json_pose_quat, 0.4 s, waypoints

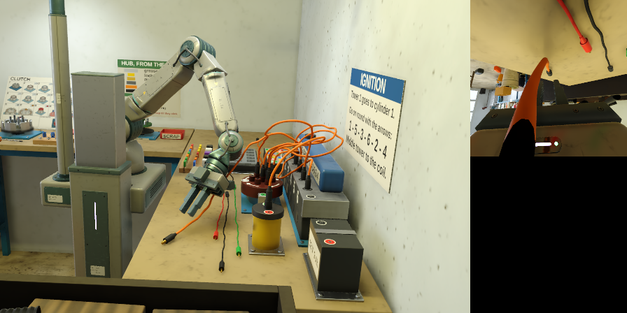R -348 -317 69, -62 42 -67, -55 -83 -1, 20. Base. Camera -1422 -523 512, 96 8 -26, 9 -99 4
{"arm": {"position": [-0.348, -0.317, 0.069], "rotation": [0.122, -0.875, 0.261, 0.388], "gripper": 0.020}, "base": [0.000, 0.000, 0.000]}

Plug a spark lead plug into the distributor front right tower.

{"arm": {"position": [-0.349, -0.318, 0.057], "rotation": [0.118, -0.873, 0.245, 0.406]}}
